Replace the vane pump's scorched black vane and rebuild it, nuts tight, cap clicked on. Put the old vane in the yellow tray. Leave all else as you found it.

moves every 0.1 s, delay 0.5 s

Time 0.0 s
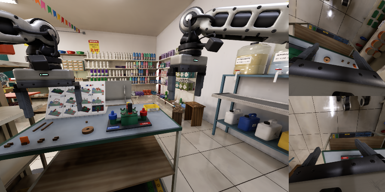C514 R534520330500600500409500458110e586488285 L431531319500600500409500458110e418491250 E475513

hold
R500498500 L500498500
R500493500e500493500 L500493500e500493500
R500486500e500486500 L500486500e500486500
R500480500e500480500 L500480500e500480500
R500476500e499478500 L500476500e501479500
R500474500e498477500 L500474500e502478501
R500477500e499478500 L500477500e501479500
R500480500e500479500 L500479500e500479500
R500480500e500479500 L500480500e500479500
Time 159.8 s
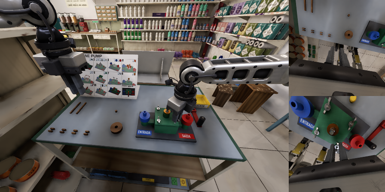C538 R533585317500600500577500564013e600518291 L442550318500600500600500492016e390500268 E497538

R500504500
R500506500
R500506500501499500500
R500506500
R500506500500500500500
R500505500
R500503500
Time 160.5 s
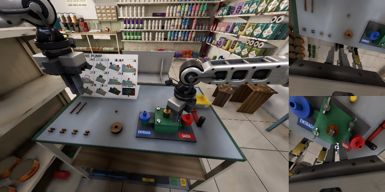C538 R533586317500600500577500564013e599519292 L442550318500600500600500492016e390500268 E497538

hold
hold
R499501500500500500511
hold
hold
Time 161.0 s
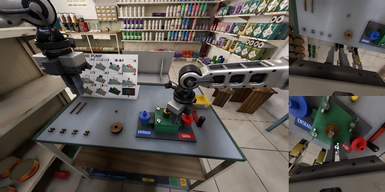C538 R533589317500600500576500564013e599520292 L442550318500600500600500492016e390500268 E497538

hold
R501497500
R501486500
R503478499
R512484497
R520495495
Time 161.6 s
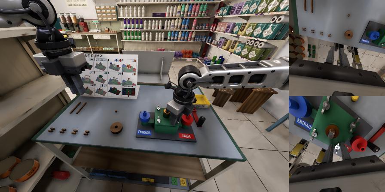C538 R533589317500600500576500564024e599520292 L442550318500600500600500492016e390500268 E497538

R515500496
hold
R500500500500500500500
R500500500500500500476
hold
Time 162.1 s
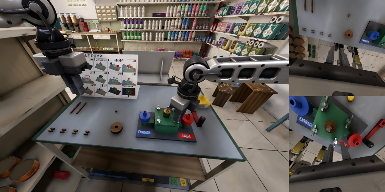C538 R537583316500600500576500564024e602518290 L442550318500600500600500492016e390500268 E497538

hold
hold
R500501500
R500507501
R498511498
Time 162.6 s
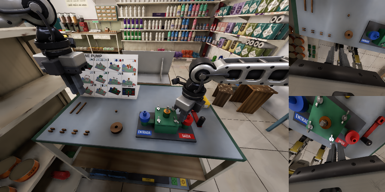C538 R539583315500600500576500564000e605519287 L442550318500600500600500492016e390500268 E497538

R489508490
R479503485
R472501496
R473500511e476495518
R486500524
R502500528
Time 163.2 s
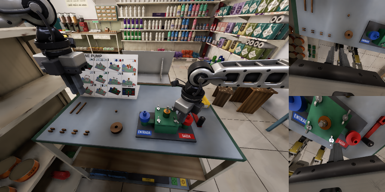C538 R537586314500600500577500564000e604520288 L442550318500600500600500492016e390500268 E497538

R520500520
R529500508
R526500489
R514500475
R497501472
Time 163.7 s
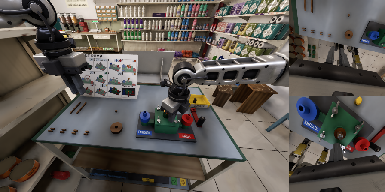C538 R529587318500600500576500564000e596519294 L442551318500600500600500492016e390500268 E497538

R482501479
R472501493e479494516
R473500510
R487499524
R503499528
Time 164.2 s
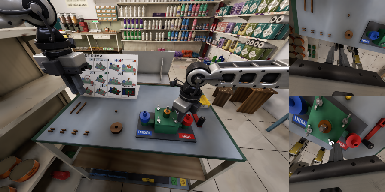C538 R537587315500600501577499564000e604520288 L441550318500600500600500492016e390500268 E497538

R520500519
R529500507
R525501488
R513501475
R496501471
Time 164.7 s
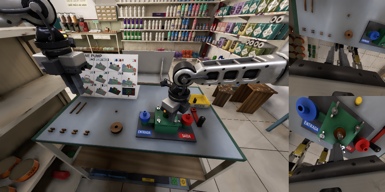C538 R529586319500600499576500565000e596519294 L442550318500600500600500492016e390500268 E497538

R481500479
R472500494e478494517
R474500512
R487500525
R503500529
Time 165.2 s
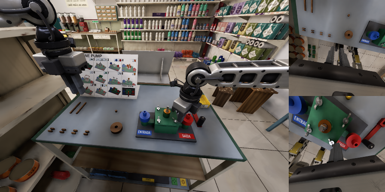C538 R537587314500600501577499564000e604520288 L442550318500600500600500492016e390500268 E497538

R520500518
R529500505
R525501487
R513501475
R495501472
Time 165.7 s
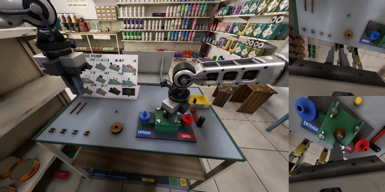C538 R529587318500600500576500564000e596519294 L442551318500600500600500492016e390500268 E497538

R480500480
R471500495e478494517
R474500512e475495518
R488500525e485499511
R505500529e498502502
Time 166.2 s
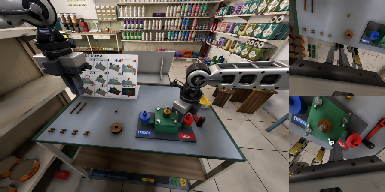C538 R538587315500600501577500564000e604521288 L442551318500600500600500492016e390500268 E497538

R521500518
R529500504
R524501486
R513501474
R500500474
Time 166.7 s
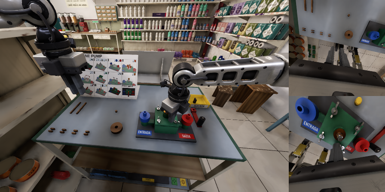C538 R530587320500600499576500565000e596520295 L442551318500600500600500492016e390500268 E497538

R489500482
R485500489499500500500
R485500490
R487500490
hold
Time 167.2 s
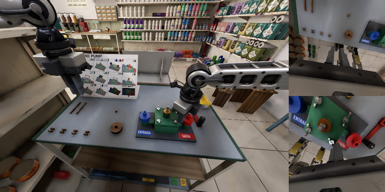C538 R538588315500600501577500564000e604521288 L442550318500600500600500492016e390500268 E497538

hold
R496499493
R503497496
R503488497
R503481500
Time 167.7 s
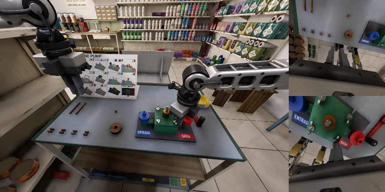C538 R536587313502600502578497563000e601520289 L441551318500600500600500492016e389500267 E497538

R504482505
R508487510499502500500e504493495
R520496522500511500500e508498492
R531504534500520500500e509504492
R537508540500525500500
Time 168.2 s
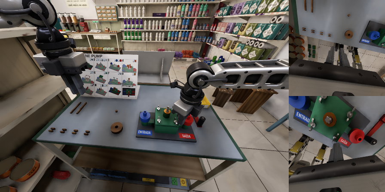C538 R538583313500600501577499564000e605519287 L442550318500600500600500492016e390500268 E497538

R538510541500526500540
R537512541500526500540
R537513541500526500529
R537517540501527499500
R534522537501525499500
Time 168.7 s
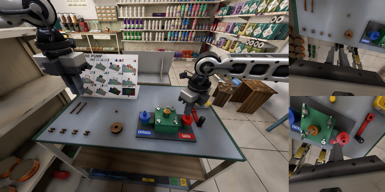C538 R547581324500600500588500548000e607519285 L442550318500600500600500492016e390500268 E497538

R526528529500515500500
R517530520
R508525510
R502517503501500499500
R499509500
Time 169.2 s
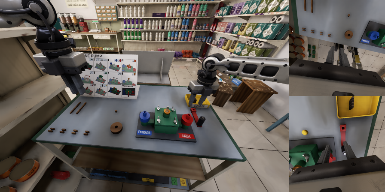C538 R567588345500600500600500501041e607523285 L442550318500600500600500492016e390500268 E497538

R499503500
hold
hold
R500506500
R499513500e498503502
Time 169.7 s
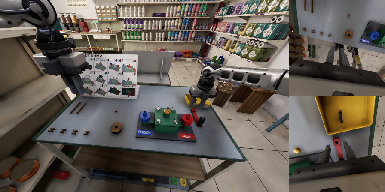C538 R574600352500600500600500492041e604529289 L442550318500600500600500492016e390500268 E497538

R499519500e496504504
R500520500
R500515500
R500508500
R500504500
R500502500
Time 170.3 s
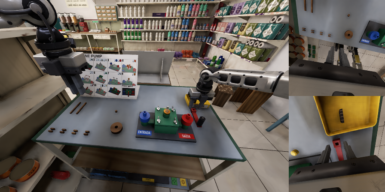C538 R573605352500600500600500492041e604530290 L442551318500600500600500492016e390500268 E497538

R500501500
R500500500500500500460
R500500500500500500460
R500500500500500500470
hold
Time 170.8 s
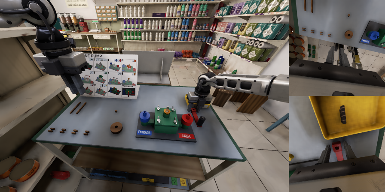C538 R573610352500600500600500492041e603532291 L442550318500600500600500492016e390500268 E497538

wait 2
R499489500
R499476499
R496461498
R492453496
R483453492
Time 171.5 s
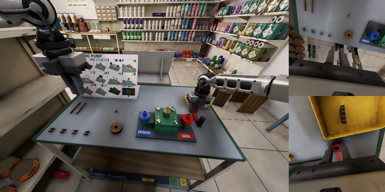C538 R574610352500600500600500492026e603532291 L442550318500600500600500492016e390500268 E497538

R475458487
R467466482
R461471480e494482501
R459474479
R459473478
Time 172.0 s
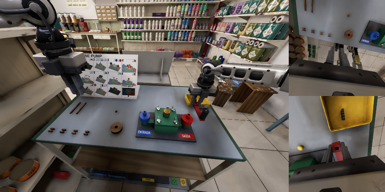C538 R570591350500600500600500492026e605525288 L442550318500600500600500492016e390500268 E497538

R459473478
R459474479
R460475480
R463478481
R469490483
